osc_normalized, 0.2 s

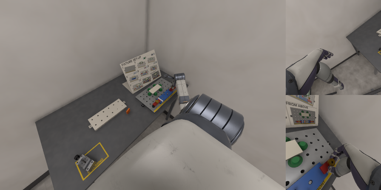R 360 -723 66, 1 0 -100, 39 -92 0, 22, tips 14 26 124, 24 63 125, 6 63 125, -10 41 57, -22 41 52. L 331 510 485, 0 0 -100, -100 0 0, 96, tips 15 12 123, 21 -106 124, 4 -106 125, -13 -107 122, -28 -104 102. Base. Head -45 50. Camera 104 -55 720, 46 -45 -77, -71 -71 0

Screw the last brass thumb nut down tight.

[0.004, -0.003, 0.000, -0.007, -0.001, -0.642, 0.86, 0.000, 0.000, 0.000, 0.000, 0.000, 0.000, 0.000, 0.000, 0.000, 0.000, 0.000, 0.000, 0.000, 0.000, 0.000, 0.000, 0.000, 0.000, 0.000, 0.000, 0.000, -1.00, 0.000, 0.000, 0.000, 0.000, 0.000, 0.000, 0.000, 0.000, 0.000, 0.000, 0.000, 0.000, 0.000, 0.000, 0.000, 0.000, 0.000, 0.000, 0.000, 0.000]
